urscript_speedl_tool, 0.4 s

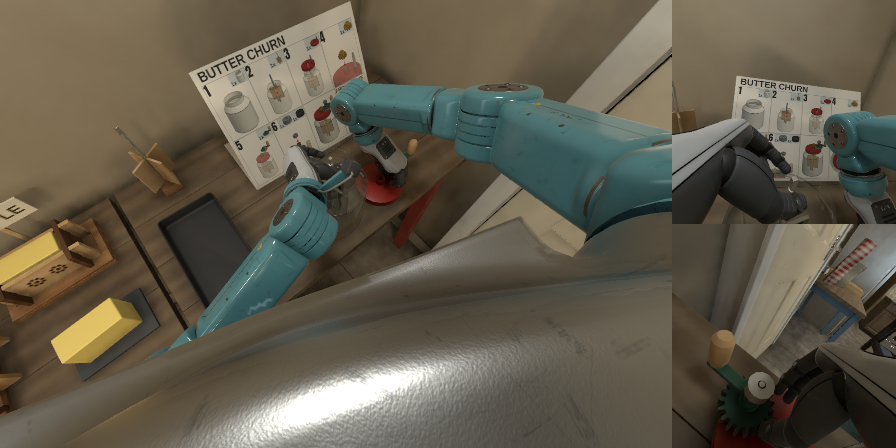R 136 614 422, 10 98 15, 69 4 -72, 33, tips 15 21 125, 21 68 126, 4 69 125. L -17 454 340, 50 64 58, 76 0 -65, 16, tips 15 -25 125, 15 -68 126, 6 -44 75. Base. Camera 673, 0 91 41, 100 0 0

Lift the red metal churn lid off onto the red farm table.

speedl(in_tool([-0.019, -0.002, 0.016, 0.05, -0.11, 0.07]), a=5) # right
rq_move(181) # right
set_thumb([0.001, 0.004, 0.001]) # right
set_index([0.000, 0.000, 0.000]) # right
set_middle([0.000, 0.000, 0.000]) # right
speedl(in_tool([0.000, 0.000, 0.000, 0.00, 0.00, 0.00]), a=5) # left
rq_move(212) # left
set_thumb([0.000, 0.000, 0.000]) # left
set_index([0.000, 0.000, 0.000]) # left
set_middle([0.000, 0.000, 0.000]) # left
set_base([0.000, 0.000, 0.000])
